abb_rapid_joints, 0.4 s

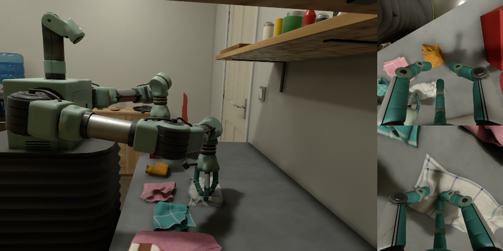R joints 82 11 -90 77 -136 112 125, 543 -43 16, -2 -10 -99, 10 99 -10, 17, tips 0 -32 147, 8 4 146, -8 4 146. L joints 89 49 -72 131 -126 129 131, 369 211 159, 0 0 -100, -8 100 0, 40, tips 0 28 147, 24 -14 147, -24 -14 147. Torso joints 301. Base. Camera 386 -898 443, 10 98 -20, 100 -9 4
T_ROB_R: MoveAbsJ [82.1,11.5,-90.5,76.9,-135.5,112.1,125.1], vmax, fine, tool0;
T_ROB_R: g_MoveTo 17.3;
T_ROB_R: Set_thumb [0.0,-31.9,146.9];
T_ROB_R: Set_index [7.9,4.0,146.4];
T_ROB_R: Set_middle [-8.3,4.1,146.5];
T_ROB_L: MoveAbsJ [88.7,49.0,-72.3,131.0,-126.5,129.3,131.2], vmax, fine, tool0;
T_ROB_L: g_MoveTo 40.2;
T_ROB_L: Set_thumb [0.0,28.3,146.6];
T_ROB_L: Set_index [24.4,-14.0,147.0];
T_ROB_L: Set_middle [-24.1,-13.8,146.7];
Set_torso [301.1];
Set_base [0.0,0.0,0.0];

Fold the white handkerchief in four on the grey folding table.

T_ROB_R: MoveAbsJ [82.0,11.6,-90.5,76.9,-135.5,112.0,125.0], vmax, fine, tool0;
T_ROB_R: g_MoveTo 32.7;
T_ROB_R: Set_thumb [0.0,-55.2,147.3];
T_ROB_R: Set_index [8.7,5.0,147.0];
T_ROB_R: Set_middle [-8.6,5.0,147.3];
T_ROB_L: g_MoveTo 39.9;
T_ROB_L: Set_thumb [0.0,28.3,146.5];
T_ROB_L: Set_index [25.0,-14.1,146.7];
T_ROB_L: Set_middle [-23.9,-13.6,146.7];
Set_base [-0.1,0.2,0.0];
